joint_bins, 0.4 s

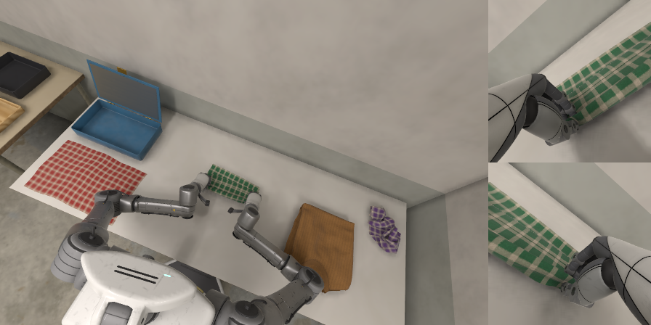R joints 32 44 -67 117 2 -77 81, 571 -148 819, 12 0 -99, 99 0 12, 1, tips 18 47 132, 25 63 135, 6 64 135, -11 59 131. L joints 28 33 -62 116 -3 -83 75, 561 98 819, 13 0 -99, -99 0 -13, 0, tips 18 -46 132, 25 -60 135, 6 -62 135, -11 -56 132. Torso joints 755. Base. Camera 142 -114 1982, 48 6 -87, 36 -92 14

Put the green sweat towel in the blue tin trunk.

134 130 129 133 136 123 128 1 128 129 128 128 128 128 128 128 128 128 127 128 132 128 132 132 137 121 124 0 128 128 127 128 128 128 128 128 128 128 128 128 128 128 128 128
